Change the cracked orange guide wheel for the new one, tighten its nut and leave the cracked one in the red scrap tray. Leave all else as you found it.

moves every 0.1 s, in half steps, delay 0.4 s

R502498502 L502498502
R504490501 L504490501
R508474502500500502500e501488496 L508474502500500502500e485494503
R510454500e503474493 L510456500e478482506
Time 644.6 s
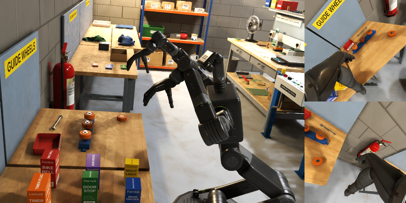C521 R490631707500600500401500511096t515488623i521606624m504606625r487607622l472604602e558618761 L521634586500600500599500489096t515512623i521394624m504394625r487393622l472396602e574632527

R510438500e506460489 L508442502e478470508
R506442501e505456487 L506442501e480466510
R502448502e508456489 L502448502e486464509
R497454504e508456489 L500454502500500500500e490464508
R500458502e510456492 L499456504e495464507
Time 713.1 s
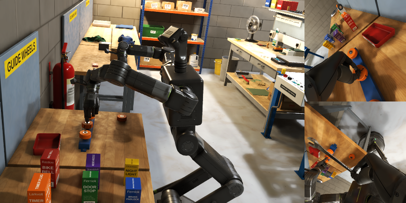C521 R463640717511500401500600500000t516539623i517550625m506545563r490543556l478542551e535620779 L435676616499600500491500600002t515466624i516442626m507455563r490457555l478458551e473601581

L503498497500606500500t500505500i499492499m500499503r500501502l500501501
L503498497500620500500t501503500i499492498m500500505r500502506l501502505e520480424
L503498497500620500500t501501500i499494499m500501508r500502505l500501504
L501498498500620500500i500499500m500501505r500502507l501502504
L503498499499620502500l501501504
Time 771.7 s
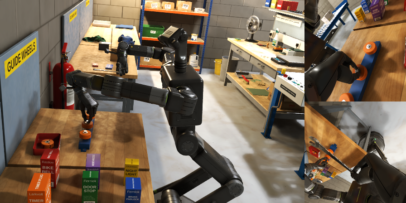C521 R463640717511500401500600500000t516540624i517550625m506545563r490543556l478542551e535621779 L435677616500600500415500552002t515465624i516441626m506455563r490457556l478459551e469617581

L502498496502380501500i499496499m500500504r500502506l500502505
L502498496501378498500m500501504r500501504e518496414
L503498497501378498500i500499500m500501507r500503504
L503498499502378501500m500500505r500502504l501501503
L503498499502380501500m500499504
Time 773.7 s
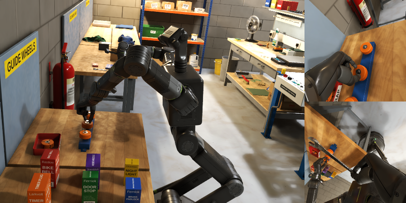C521 R463640717511500401500600500000t516540623i517550625m506545563r490543556l478542551e535620779 L435676616500600500576500435012t515472624i515434625m507456574r490460566l479461559e494578555

L499498497500430500500e474546480
L501498498500404500500e459556499
L500496500502386501500e449550532
L503500499500380500500
L500500500500380500500e451524586
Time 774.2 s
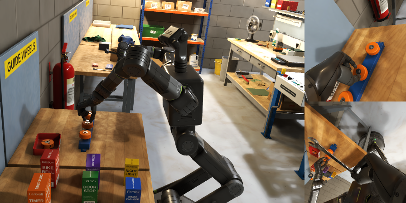C521 R463640717511500401500600500000t516540623i517550625m506545563r490543556l478542551e535620779 L435676616500600500591500459012t515472624i515434625m507456574r490460566l479461559e493581554

L502500501500378500500e448548578
L503500499500378500500
L504502495499378497500
L503498497499380497500e474530580
L503498499501390498500
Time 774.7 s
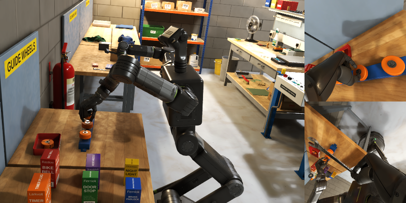C521 R463640717511500401500600500000t516540623i517550625m506545563r490543556l478542551e535620779 L435676616500600500588500547012t515472624i515434625m507456574r490460566l479461559e482591562

L503498499500428500500
hold
hold
hold
hold
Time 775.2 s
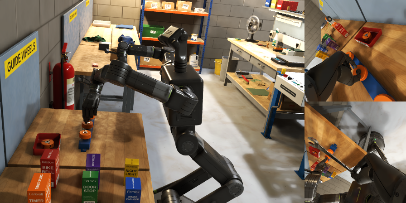C521 R462640717511500401500600500000t516540623i517550625m506545563r490543556l478542551e535620779 L435676616500600500508500600012t515472624i515434625m507456574r490460566l479461559e474601578

L500498500499502502500t500495500i500504500
L500500500499504502500
L503500499500506500500i500505500
L503500499500508500500t500496500i500505500
L503500499502508501500t500496500i500505500
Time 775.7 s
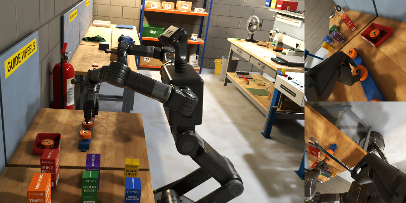C521 R463640717511500401500600500000t516540623i517550625m506545563r490543556l478542551e535620779 L435676616500600500494500600012t515472624i515434625m507456574r490460566l479461559e473602580

L503500499502506501500t500496500i500505500
L501500498500504500500t500499499i500502499
L501500498500504500500t501495498i501507498m500500499r500500499l500499499e502494505
L501500498500520500500t501490496i502510496m500500497r500500497l501500497
L503500499500542500500t501490497l501499497
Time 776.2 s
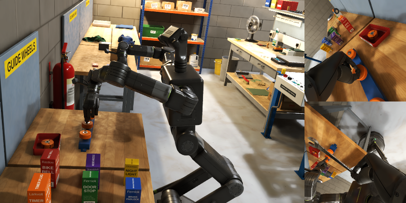C521 R463640717511500401500600500000t516540623i517550625m506545563r490543556l478542551e535620779 L435677617499600500500500600003t515466625i515440626m507456574r490460566l479461559e473602579

L501500498500574500500m500500497r500500497
L501498498500598500500m500500497r500500497l501499498e518474449
L501498498500612500500m500500497l500500498e519490421
L501498498500616500500m500500497r500500497l500500498
L501498498500616500500
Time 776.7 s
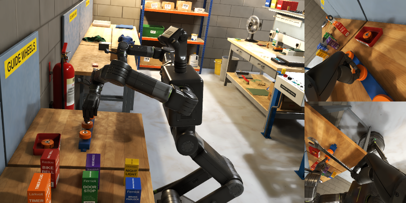C521 R463640717511500401500600500000t516540623i517550625m506545563r490543556l478542551e535620779 L435677616500600500519500598001t515465624i516441625m507456571r490460563l479461557e474600578

L501498498500616500500m500500497r500500497l500499498
L501498498500614500500e541512402
L502498496502612501500e545514406
L502498496502604501500m500500497r499499498l500499498
L502498496502594501500e534514443
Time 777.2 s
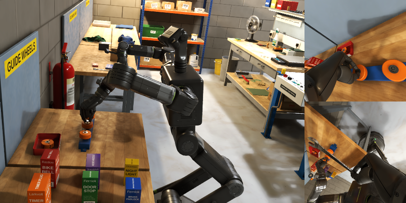C521 R463640717511500401500600500000t516540623i517550625m506545563r490543556l478542551e535620779 L435677617500600500591500542001t515465624i516442625m507456567r491460559l479460554e479598559

L501500498500586500500
L501498498500578500500m500499499r500498499
L499498497502572501500
L499498497502570501500e498562475
L499498497500574500500e492594473
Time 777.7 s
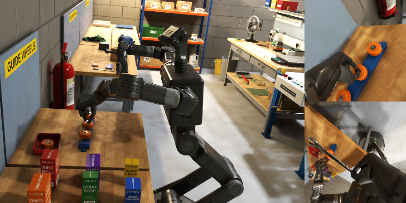C521 R463640717511500401500600500000t516540623i517550625m506545563r490543556l478542551e535620779 L435677617500600500590500457001t515465624i516441625m507456563r490459556l478459551e489601539

L499498497500578500500e481614487
L499498497500584500500e478602506
L501500498500592500500
L501498498500604500500
L501498498500614500500
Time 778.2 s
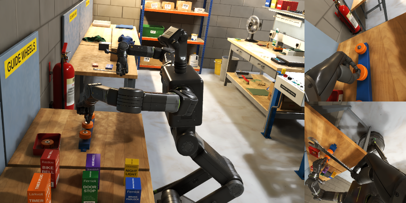C521 R463640717511500401500600500000t516540623i517550625m506545563r490543556l478542551e535621779 L435677617500600500548500412002t516465624i516442625m507455563r490457556l478459551e490612533

L501500498500616500500
L501500498497618501500e444500602
L501498498497618501500e450484609
L501498498497618501500
L501498498497616501500e468480608
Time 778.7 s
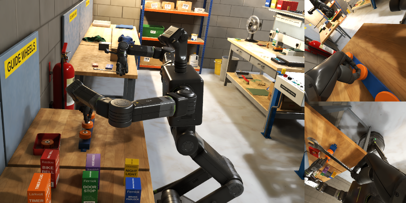C521 R463640717511500401500600500000t515540623i517550625m506545563r490543556l478542551e535620779 L435677616500600501467500405002t516465624i516441625m507455563r490457556l478459551e482630541

L501500498496618500500e478464604
L501498498495616502500e485446594
L501498498495618502500e495436581
L502498496497612503500e498444560
L502498496496574500500t498492498
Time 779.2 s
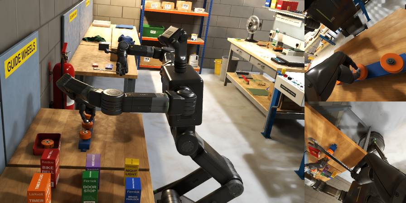C521 R463640717511500401500600500000t515540623i517550625m506545563r490543556l478542551e535620779 L435677617499600502403500474002t516464624i516441625m507455563r490457556l478459551e471629565

L500498496497532501500
L500498496497508501500
hold
L503498499
hold
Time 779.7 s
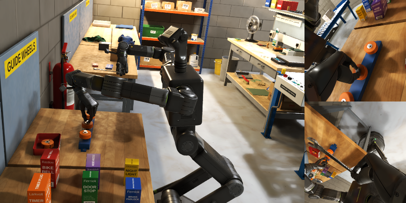C521 R463640717511500401500600500000t515540623i517550625m506545563r490543556l478542551e535620779 L435677617500600501414500552002t516464624i516441625m507455563r490457556l478459551e469617580

hold
Lt501495498i501507498
L501496498t500499500i500502500
L501494498t500501500i500499500e501490507
L501494498500492500500t500501500i500499500
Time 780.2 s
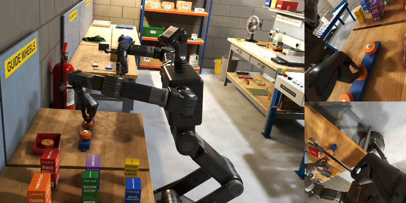C521 R463640717511500401500600500000t515540623i517550625m506545563r490543556l478542551e535620779 L435677616500600500415500553002t514464624i516441625m507455563r490457556l478459551e469617581

L503494499500454500500t500502500i500498500
L503498499502412501500t500503500i500498500e499514471
L502498496502384501500t500506500i499495500m500500502r500501502l500501501
L502498496502378501500m500503504r500503503l501503503e508506427
L503498497503380499500m500501505r500502506l500502505
L503496497502380501500i500499500m499501508r500501504e524492401
L503496499502378501500i500501500r500500503l500500503
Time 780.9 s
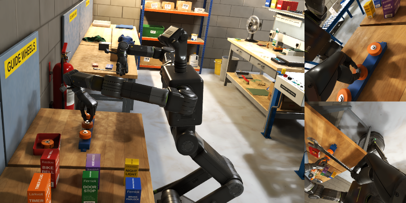C521 R463640717511500401500600500000t515540623i517550625m506545563r490543556l478542551e535620779 L435676617499600500404499528005t514467624i516438626m507455563r490457556l478459551e469617579

L503496499502378501500i500501500r500500502l500499503e547476394
L503498499503378499500m500500502r500500502
L503496497502378501500m500500502r500500502l501500502e560452413
L503498499502380501500m500500502r500500502
L504496500503384503500r500500502l501500501e553410469
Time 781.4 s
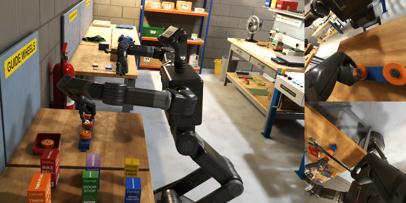C521 R463640717511500401500600500000t515540623i517550625m506545563r490543556l478542551e535620779 L435676616499600499426499433011t514471624i515434626m506457571r490460561l478461556e474617557

L504498502503392503500r500500502l500500501
L504496502502400501500e537354564
L503498499502414501500e529358602
L502496496502436501500e522402584
L502498496502458501500e512456542
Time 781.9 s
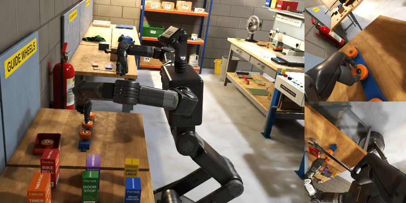C521 R463640717511500401500600500000t515540623i517550625m506545563r490543556l478542551e535620779 L435677616500600499518499402011t514472624i515434626m506457574r490460564l479461559e487604540

L502498496503468499500e505484519
L500498496500468500500e503488514
L501498498500468500500
L499496502500470500500e494508493
L502498501500470500500
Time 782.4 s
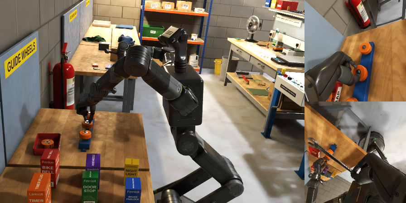C521 R463640717511500401500600500000t515540623i517550625m506545563r490543556l478542551e535620779 L435676617500600500573500432011t514472624i515434626m506457574r490460566l478461559e493579555

L501498498500458500500e486534472
L501498498502432501500e475548478
L501498498502408501500e460558496
L500498500501392503500e450552530
L501498498500382500500
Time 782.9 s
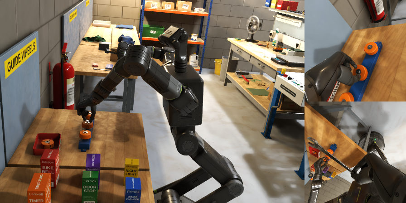C521 R463640717511500401500600500000t515540623i517550625m506545563r490543556l478542551e535620779 L435676617500600500588500453011t514472624i515434626m506457574r490460566l478461559e493579555

L501498498500378500500e451524586
L503498499500378500500e449546576
L504502500501380498500
Rt504530484i506471484 L503502497501378498500
L502500496499378497500e473530582
